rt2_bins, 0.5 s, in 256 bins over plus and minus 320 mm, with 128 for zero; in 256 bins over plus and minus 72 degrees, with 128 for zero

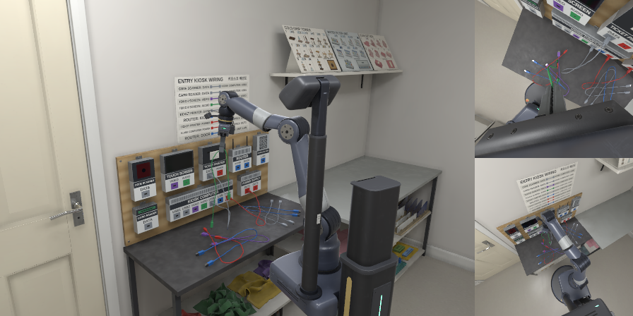R 505 203 450, 8 13 -99, 87 -50 0, 2. Base. Camera -828 842 820, 85 -46 -27, -48 -88 0

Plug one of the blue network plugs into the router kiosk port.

0 128 128 128 128 128 128 255 128 128 128
